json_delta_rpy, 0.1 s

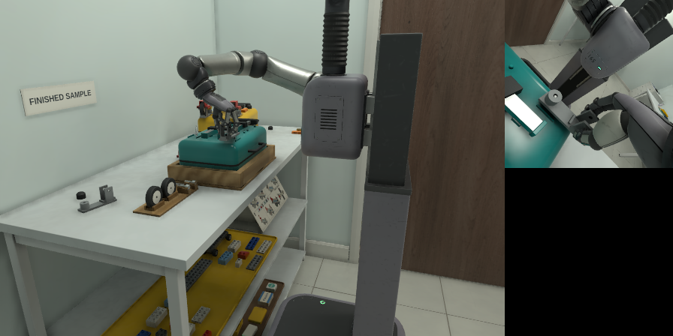R 340 65 926, 1 -4 -100, -100 2 -1, 21, tips 13 22 104, 20 56 105, 6 56 104, -9 37 47. Base. Camera -92 1019 1153, 33 -89 -31, -94 -34 -1

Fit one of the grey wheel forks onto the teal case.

{"arm": {"position": {"x": 0.2, "y": 0.3, "z": -1.6}, "grip": 0.07}}
